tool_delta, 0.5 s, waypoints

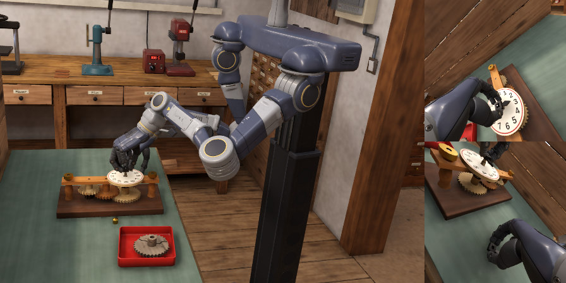R -206 750 1497, 0 100 0, -78 0 -63, 19, tips 15 29 124, 24 64 125, 6 63 126, -10 40 66, -21 39 59. L -216 637 1295, 0 100 0, 95 0 33, 14, tips 15 -32 124, 24 -60 126, 6 -62 125, -10 -43 56, -22 -42 51. Base. Camera 777, 3 38 93, 100 -9 0

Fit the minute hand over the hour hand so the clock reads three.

R500500501500500501481t501510497i499494499m500493499r500500498l500501498 L499500518500500501499t500501500i500499500m500499500r500500500l501501500 B500500500
